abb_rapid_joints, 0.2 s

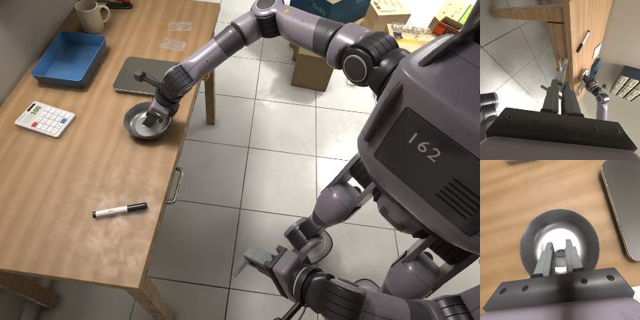R joints -2 81 -17 86 -128 52 62, 409 -654 36, 35 -40 -85, -75 -66 1, 23. L joints 31 -6 -35 93 -134 75 57, 447 -121 128, 16 -80 -58, 11 -57 81, 12. Torso joints 333. Camera 629 10 798, -38 -42 -83, -79 61 5
T_ROB_R: MoveAbsJ [-2.0,81.4,-17.2,86.2,-127.9,51.7,62.0], vmax, fine, tool0;
T_ROB_R: g_MoveTo 22.7;
T_ROB_L: MoveAbsJ [31.0,-5.7,-34.9,92.7,-133.8,75.0,56.9], vmax, fine, tool0;
T_ROB_L: g_MoveTo 11.8;
Set_torso [333.0];

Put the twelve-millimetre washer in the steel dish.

T_ROB_R: MoveAbsJ [-1.8,80.7,-17.4,85.8,-128.5,51.5,61.9], vmax, fine, tool0;
T_ROB_R: g_MoveTo 18.7;
T_ROB_L: g_MoveTo 0.0;
